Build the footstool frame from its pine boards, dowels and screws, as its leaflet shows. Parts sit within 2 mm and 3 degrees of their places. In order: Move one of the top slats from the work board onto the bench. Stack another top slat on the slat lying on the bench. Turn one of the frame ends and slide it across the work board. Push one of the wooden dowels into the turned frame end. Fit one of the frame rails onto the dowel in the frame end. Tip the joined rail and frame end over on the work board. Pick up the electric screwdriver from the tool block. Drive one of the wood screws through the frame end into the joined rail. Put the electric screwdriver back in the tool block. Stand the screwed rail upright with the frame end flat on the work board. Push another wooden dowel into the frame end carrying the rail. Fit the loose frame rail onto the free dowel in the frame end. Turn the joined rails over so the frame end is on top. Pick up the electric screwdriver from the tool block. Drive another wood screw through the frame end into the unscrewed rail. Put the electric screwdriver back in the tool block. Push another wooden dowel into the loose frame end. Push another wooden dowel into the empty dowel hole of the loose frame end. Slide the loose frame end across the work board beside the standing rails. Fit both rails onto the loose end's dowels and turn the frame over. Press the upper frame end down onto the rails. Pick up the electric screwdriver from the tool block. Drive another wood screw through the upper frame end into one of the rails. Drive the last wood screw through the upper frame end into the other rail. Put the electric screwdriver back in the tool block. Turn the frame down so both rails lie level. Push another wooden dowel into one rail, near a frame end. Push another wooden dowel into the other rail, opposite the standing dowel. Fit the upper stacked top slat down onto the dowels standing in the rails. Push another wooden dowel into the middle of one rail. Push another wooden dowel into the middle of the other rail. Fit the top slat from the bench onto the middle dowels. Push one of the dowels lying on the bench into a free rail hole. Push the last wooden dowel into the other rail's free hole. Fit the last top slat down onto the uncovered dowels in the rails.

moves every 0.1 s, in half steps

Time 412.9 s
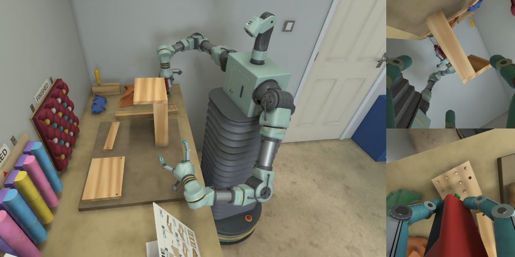C539 R469684580507600503443507418038t500477646i526515646m476513646e516620627 L494683427462504593407499462128t500572646i562464647m438463647e583692392

hold
R503498500
R503500500
hold
hold
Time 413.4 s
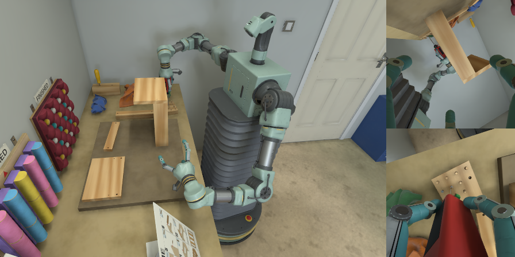C539 R469684580507600503443506418038t500477646i526515646m476513646e516620627 L494683426462503593407499462128t500572646i562464647m438463647e583692392

hold
hold
hold
hold
hold
